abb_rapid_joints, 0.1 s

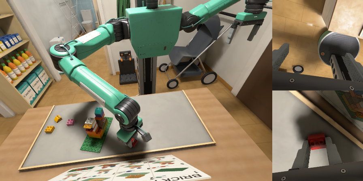R joints 90 39 -107 83 -88 73 0, 668 -254 30, 1 0 -100, 70 -72 0, 30. L joints -7 116 25 126 -59 88 -138, 398 370 320, 0 0 -100, 0 -100 0, 110. Torso joints 611. Base. Camera 954 -251 567, -76 9 -65, 17 98 -7
T_ROB_R: MoveAbsJ [90.1,38.8,-106.9,83.0,-88.0,72.8,-0.3], vmax, fine, tool0;
T_ROB_R: g_MoveTo 30.3;
T_ROB_L: MoveAbsJ [-6.6,115.8,25.1,125.7,-59.2,88.3,-137.6], vmax, fine, tool0;
T_ROB_L: g_MoveTo 110.0;
Set_torso [611.4];
Set_base [0.0,0.0,0.0];

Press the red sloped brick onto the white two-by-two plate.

T_ROB_R: MoveAbsJ [90.6,39.0,-106.7,83.3,-87.8,73.3,-0.2], vmax, fine, tool0;
T_ROB_R: g_MoveTo 17.6;
